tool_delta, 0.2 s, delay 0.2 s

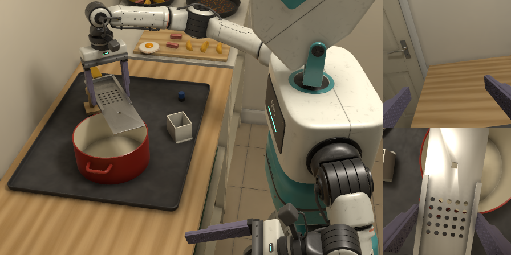R -250 892 1271, 4 99 -10, -91 0 -42, 94. L -8 745 541, -94 33 9, 11 2 99, 128. Base. Camera 1054, 0 62 78, 100 0 0

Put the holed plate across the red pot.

R546517509505500455490 L500500500 B500500500
